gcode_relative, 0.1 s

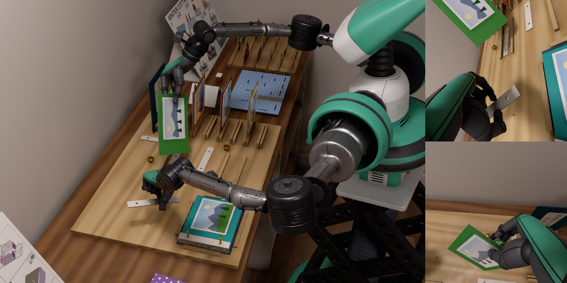R 602 138 1039, -29 49 -82, 95 3 -32, 0, tips 15 39 124, 24 55 125, 6 54 125, -10 42 56, -22 41 51. L 477 406 893, 20 17 -96, -71 70 -3, 9, tips 18 -30 107, 18 -63 108, 6 -45 63, -10 -43 56, -22 -42 51. Base. Camera -207 1284 1923, 41 -69 -60, -86 -51 0

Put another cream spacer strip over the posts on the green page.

T1 G91 G1 X-12.3 Y6.7 Z-3.9 A1.4 B3.4 C-2.1 S0.0
T2 G91 G1 X-16.6 Y12.0 Z2.1 A0.3 B-0.2 C-3.9 S0.0
